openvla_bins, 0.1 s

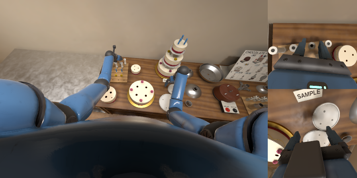R 350 -34 838, 0 43 90, 99 10 -5, 94. L -158 -329 962, 20 -20 96, 95 28 -14, 44. Base. Camera 854, 0 -43 -90

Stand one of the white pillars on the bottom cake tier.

128 128 128 128 128 128 255 128 130 131 128 128 128 49 128 128 128
